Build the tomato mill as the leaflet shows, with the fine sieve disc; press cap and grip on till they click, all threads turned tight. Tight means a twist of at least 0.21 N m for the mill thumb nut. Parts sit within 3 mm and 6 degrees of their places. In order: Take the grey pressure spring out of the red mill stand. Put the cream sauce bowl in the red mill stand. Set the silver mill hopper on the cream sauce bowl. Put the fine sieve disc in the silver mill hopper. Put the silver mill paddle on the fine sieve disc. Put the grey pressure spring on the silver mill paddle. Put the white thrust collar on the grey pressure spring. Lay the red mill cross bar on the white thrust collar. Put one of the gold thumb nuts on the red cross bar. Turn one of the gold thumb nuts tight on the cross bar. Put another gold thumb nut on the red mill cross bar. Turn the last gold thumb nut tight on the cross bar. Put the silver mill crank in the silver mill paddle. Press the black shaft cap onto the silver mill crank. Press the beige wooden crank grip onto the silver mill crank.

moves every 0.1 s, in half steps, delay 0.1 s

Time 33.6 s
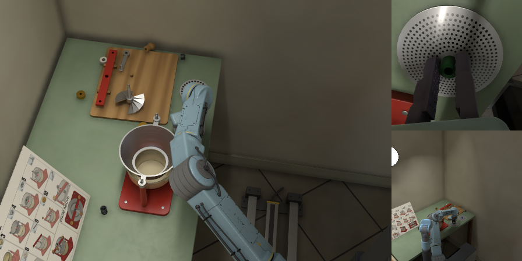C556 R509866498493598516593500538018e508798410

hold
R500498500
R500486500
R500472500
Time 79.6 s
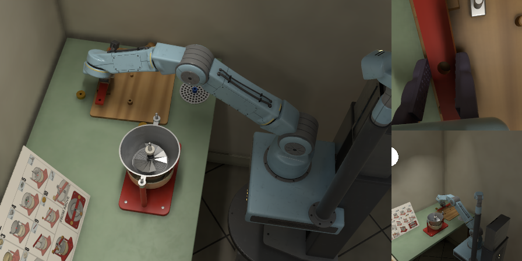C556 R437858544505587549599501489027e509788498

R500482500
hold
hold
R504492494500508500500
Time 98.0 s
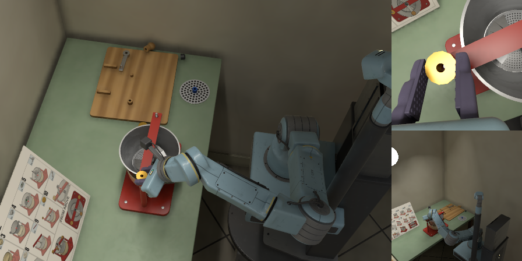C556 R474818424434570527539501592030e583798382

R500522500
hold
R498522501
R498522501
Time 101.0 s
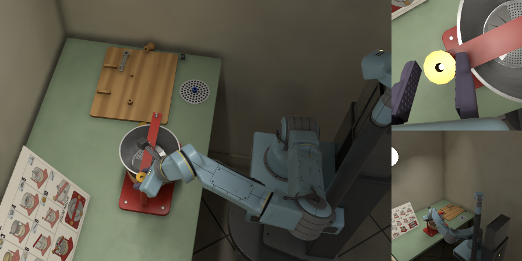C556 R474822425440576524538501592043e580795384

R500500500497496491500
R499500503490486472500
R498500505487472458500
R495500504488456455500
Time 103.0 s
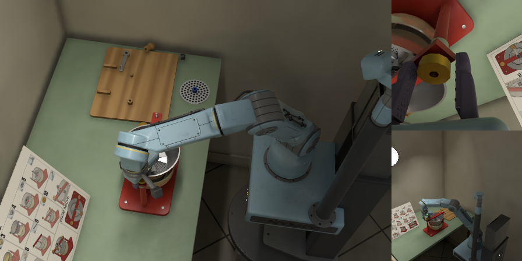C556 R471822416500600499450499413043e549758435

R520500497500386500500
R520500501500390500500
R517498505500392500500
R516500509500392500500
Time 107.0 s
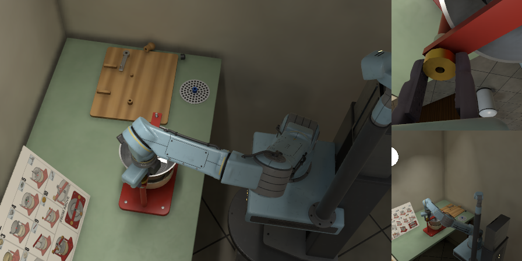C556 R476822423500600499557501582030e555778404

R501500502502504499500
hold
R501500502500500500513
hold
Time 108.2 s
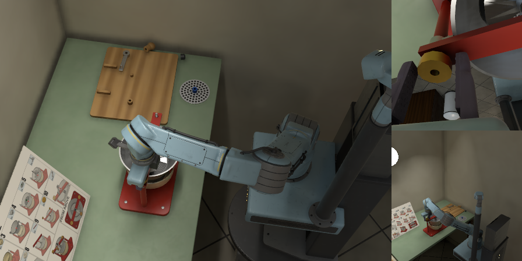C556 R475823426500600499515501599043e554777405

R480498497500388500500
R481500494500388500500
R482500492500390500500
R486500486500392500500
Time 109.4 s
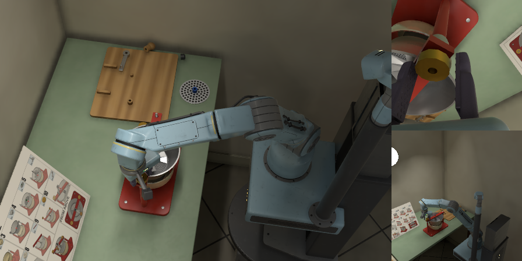C556 R469822418500600499431499428043e549759432

R517498489500390500500e504484528
R519500493500390500500e504484528
R520500497500388500500e507484530
R520500501500388500500e507484530
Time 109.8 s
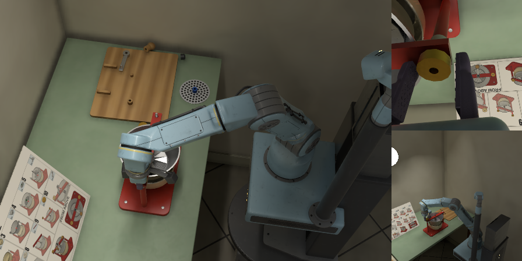C556 R473822416500600499507499400043e550756438

R519500506500388500500
R516500509500394500500
R514498514500394500500
R509500514500404500500
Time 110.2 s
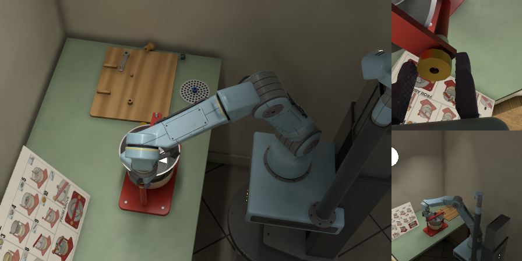C556 R477822417500600499579499439043e551752445

R503500514500416500493
R499500509500446500500
R498500505500478500460
R498500501500496500464
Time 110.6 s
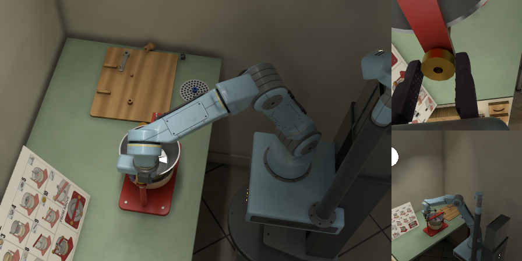C556 R478822420500600499599499486034e551751450

hold
hold
hold
R500500496500524500500
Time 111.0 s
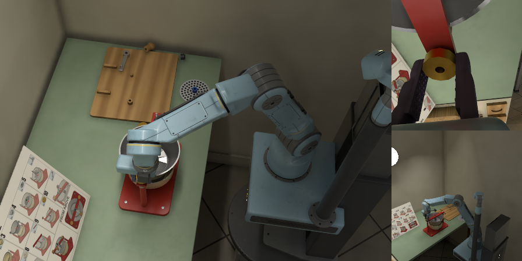C556 R477822420500600499599500487030e550751450

R497500492500554500500
R494500489500582500500
R491500488500598500500e501508468
R490500489500606500500e500510466
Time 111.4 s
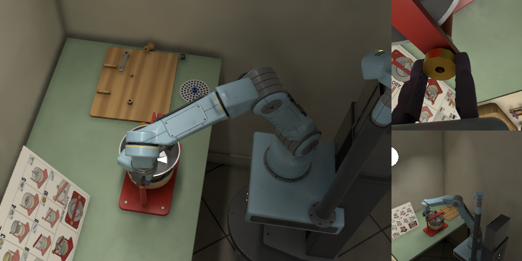C556 R476822418500600499583499444030e550752448

R486500490500608500500e499512468
R485500493500608500500e495514470
R484500497500606500500e496514472
R485500499500608500500
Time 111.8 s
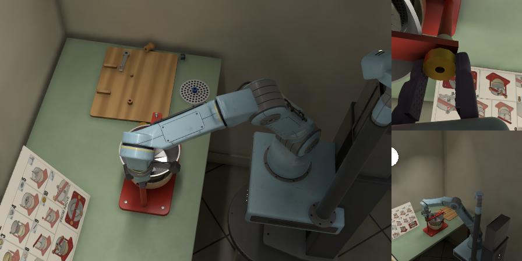C556 R474822417500600499516499401030e550754441

R484500502500608500500
R485500506500608500500
R486500507500606500500
R489500510500608500500
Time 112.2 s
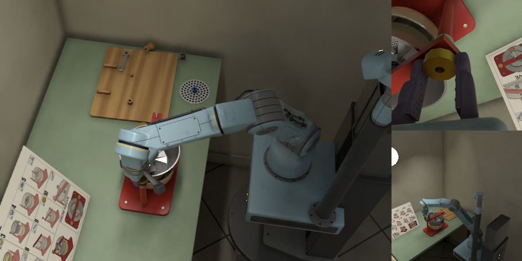C556 R471822418500600499438500421030e549757435

R492500512500606500500e502516465
R494500513500606500500
R496500512500608500500
R499500513500610500500
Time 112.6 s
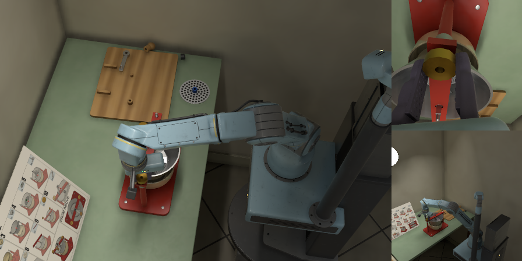C556 R470822421500600499400500490030e550760429

R501500515500608500500
R504500511500608500500
R506500511500610500500e509530454
R510500509500608500500
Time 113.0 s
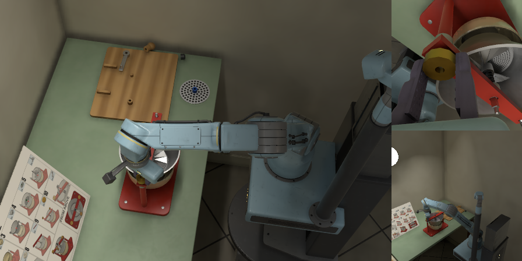C556 R471823424500600499426501567030e552764421

R511500507502608499500
R512500504502610499500
R511500502503610501500
R512500498503608501500
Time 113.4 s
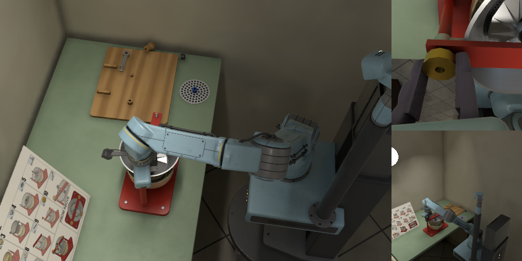C556 R474823425500600499497501600030e554771411

R511500496503610501500
R509500497502600499500e488574445
R507500495502584499500e475594443
R505500496503556501500e477576462
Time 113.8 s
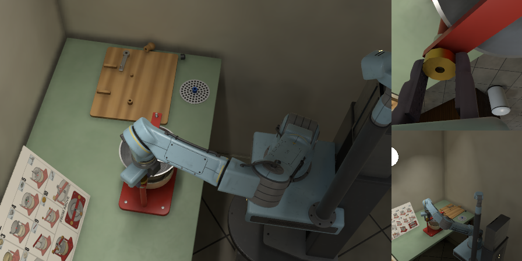C556 R477823423500600498567501574030e554783400

R502500499503524501500
hold
hold
R501500504500500500513
Re496510495
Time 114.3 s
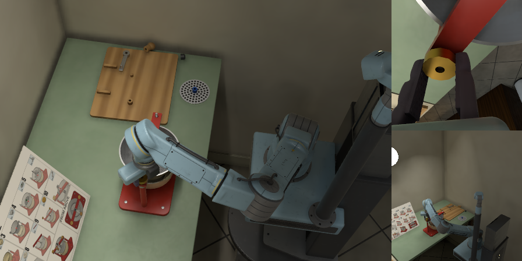C556 R477823422500600499579501561030e551793395

hold
R497502499
R499502503500490500500e497504499
R499500509500462500500e502490506
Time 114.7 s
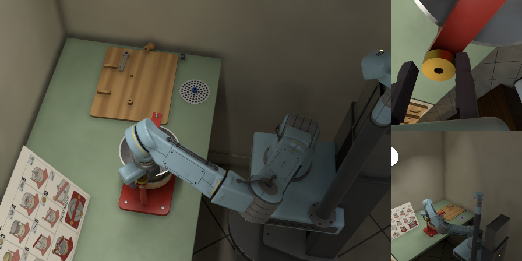C556 R477823423500600499579501561043e550794395

R497500514500432500500e511460519
R492500514500408500500e514438533
R486498509500396500500
R481498505500392500500
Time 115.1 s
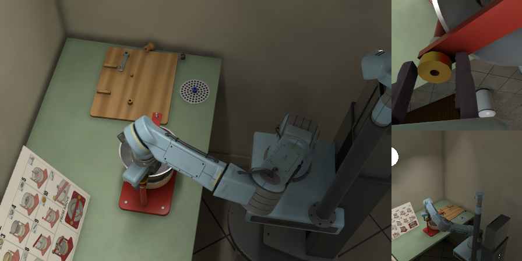C556 R476823425500600499543501590043e552787398

R480500503500392500500
R480500499500392500500
R483498494500394500500
R484498491500394500500
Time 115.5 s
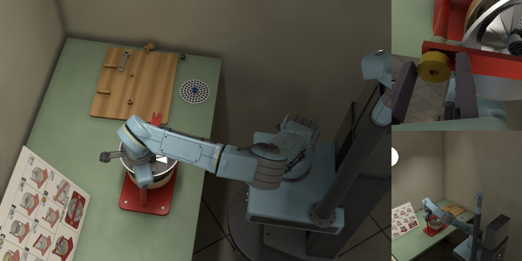C556 R472823426500600499463501593043e552775409

R485500488500394500500
R488500485500392500500e492474537
R491500482500392500500e494478534
R495500481500392500500e494478534
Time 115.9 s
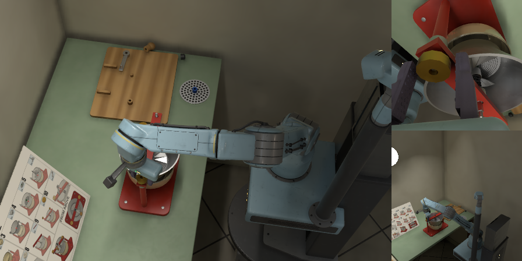C556 R469823423500600500407500536043e550767418

R499500481499394498500e495478534
R503498480499392498500e497480533
R506500483500392500500e501480532
R512500485500392500500e505480530
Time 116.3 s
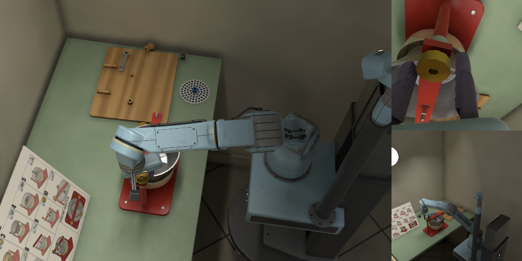C556 R469823419500600499410500456043e549762426

R514500486500392500500e505480530
R515500490500392500500e505482532
R518500491500392500500e505482532
R520500497500392500500e507480531
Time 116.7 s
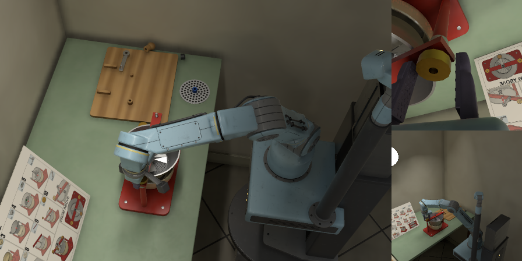C556 R471823416500600499471499404043e550758433

R518500502500394500500e507482531
R515498505500408500500e504486528
R509500507500430500493e501490521
R504500505500462500500
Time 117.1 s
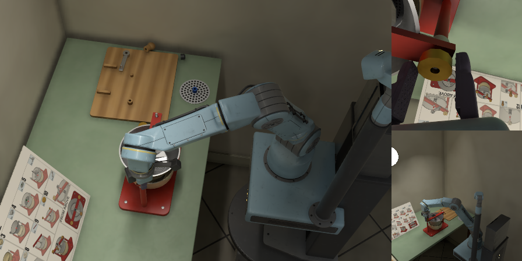C556 R475823416500600499546499411043e552754439

R500500504500488500460
hold
hold
hold
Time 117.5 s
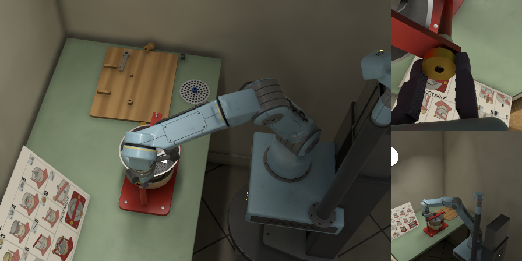C556 R475823417500600499561499421031e552754441

R499500498500512500500
R497500497500542500500
R492500495500574500500
R488500496500596500500
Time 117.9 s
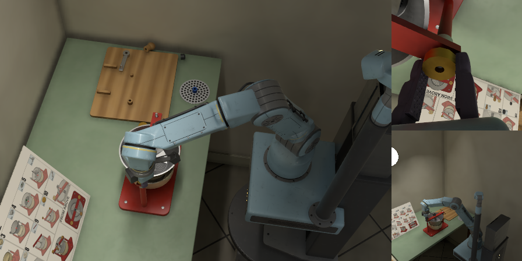C556 R475823417500600499550499413030e551754440

R487500499500610500500
R485500501500616500500e497520463
R485500506500616500500e496522461
R488500507500614500500e497520463
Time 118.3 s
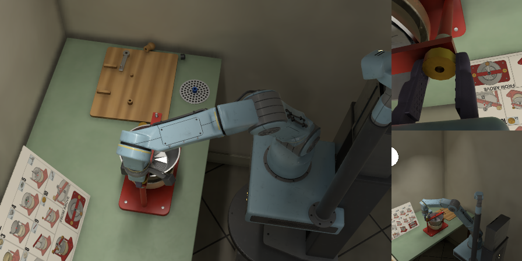C556 R472823418500600499473499404030e551758434

R488500509500616500500e498520465
R492500512500616500500e499522464
R494500513500614500500e501522463
R497500514500616500500e502524461
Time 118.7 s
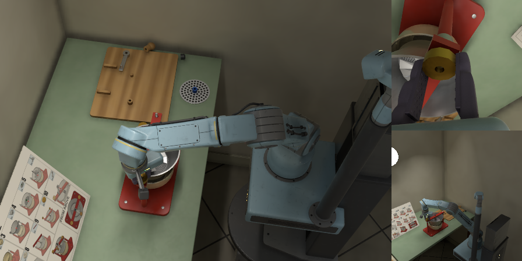C556 R470823420500600499409500458030e551762426

R499500513500614500500
R502500512500616500500
R504500511500616500500
R508500510501616502500
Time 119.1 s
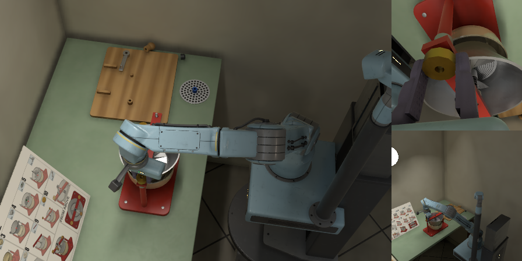C556 R471823423500600499410501543030e552767417

R509500507501616502500e502546448
R510500505501618502500e499554445
R511500502501618502500e498556448
R511500500503616501500e495558453
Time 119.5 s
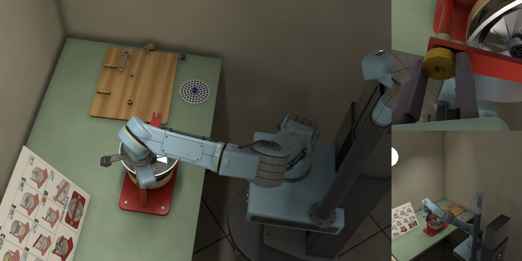C556 R474823425500600499475501597030e553776407

R512500498502618499500e492564454
R511500494502616499500
R508500493503614501500
R506500493503600501500e477578468
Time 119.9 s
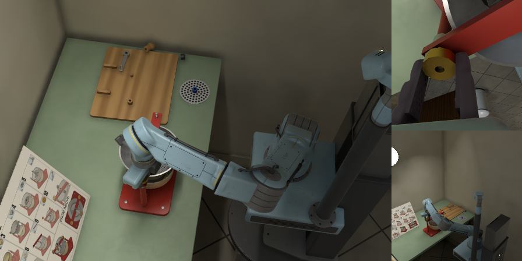C556 R476823423500600498557501582030e552789397

R504500494503576501500
R502500499503544501500
hold
hold
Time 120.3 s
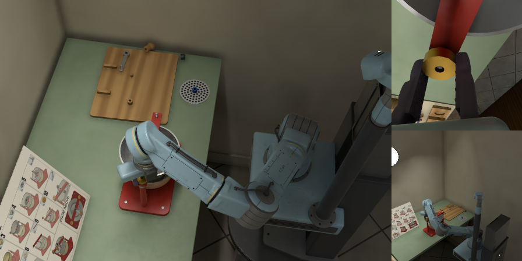C556 R477823421500600499592501540030e548800393

R500500504502500499513
hold
hold
R500500504500500500500
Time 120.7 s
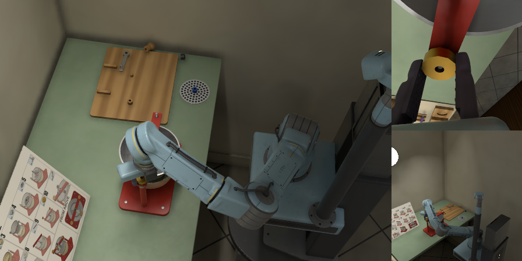C556 R477823421500600499592501539037e548800393

R501500502
R502500506500478500500
R502500510500446500500
R499500513500418500500
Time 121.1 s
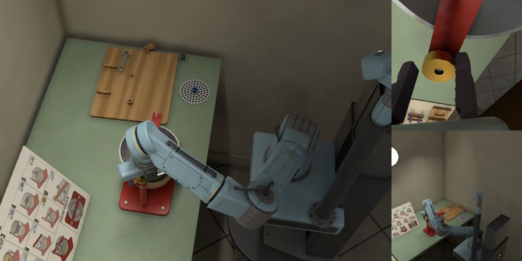C556 R477823422500600499589500545043e549799393

R490500514500402500500
R485500512500394500500
R482498509500390500500
R482498504500392500500
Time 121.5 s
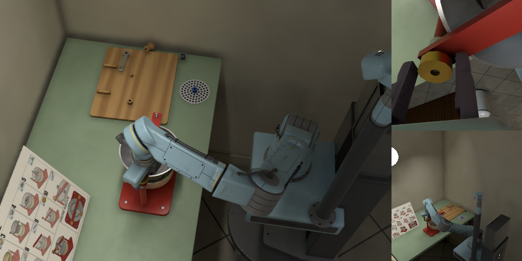C556 R476823425500600499539501592043e551788398

R482500503500392500500
R480500499500392500500
R481498494498394501500
R484498491498394501500e494464541
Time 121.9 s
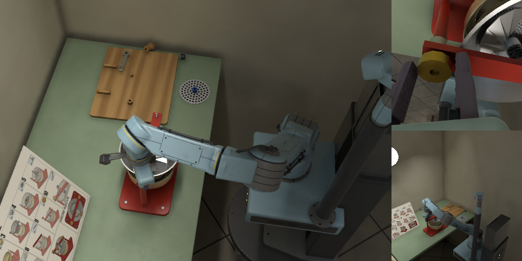C556 R472823426500600500458500591043e551776408

R486500486500392500500
R489500483500390500500
R492500484500392500500
R496498482500392500500
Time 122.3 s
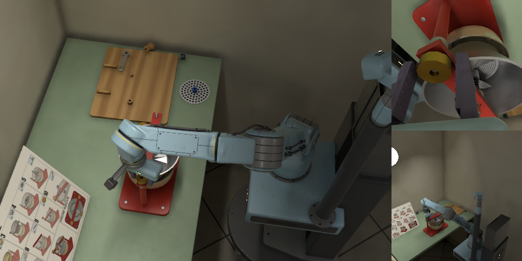C556 R469823423500600499405500531043e550768417

R501500478500392500500
R506500481500392500500e500480530
R508500482500392500500e502482527
R510500486500392500500e502480529
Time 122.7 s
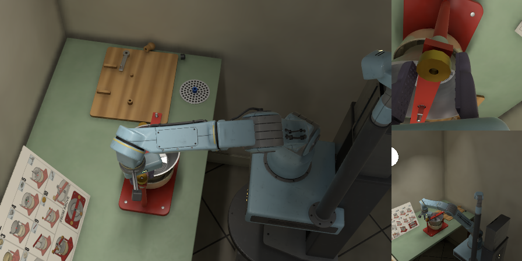C556 R469823419500600499413499451043e550763425

R513500489500394500500
R517500489502394499500
R519500493502392499500
R517500500500402500500
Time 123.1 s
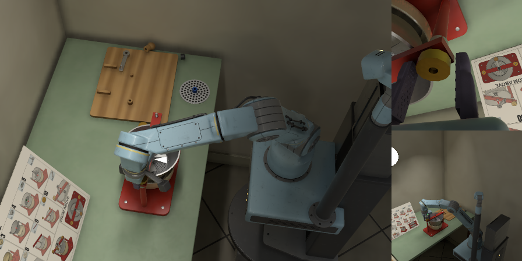C556 R472823416500600499477499403043e550758432

R512500504500416500493
R508498505500446500500
R503500503500478500460
R501500502500496500463
